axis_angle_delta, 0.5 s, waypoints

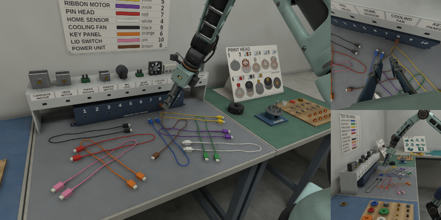R 614 -226 898, 38 12 -92, 32 -95 1, 26. Base. Camera 86 258 1263, 66 -58 -49, -63 -77 6

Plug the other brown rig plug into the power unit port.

position: -6.2 5.0 1.0; rotation: -0.04 0.07 1.00 37.9
